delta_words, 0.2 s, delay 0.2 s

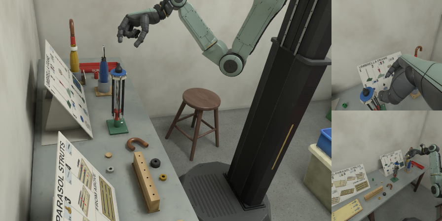R -101 400 1067, -25 72 -65, -94 -1 35, 32, tips 19 21 148, 19 91 150, 8 53 90, -13 49 80. Base. Camera 757, 6 55 83, 99 -12 0

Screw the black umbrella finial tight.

R right 7 up 6 away 26 tipnear 10 cw 2 tipleft 3 close 1i500500500m500500500r500500500 B500500500
